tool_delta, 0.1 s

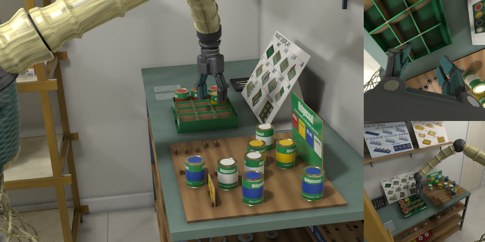R 76 596 1708, 1 100 0, 80 -1 -60, 71. Base. Camera 1574, -2 37 93, 100 5 0

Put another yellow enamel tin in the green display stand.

R462541501500499498500 B500500500
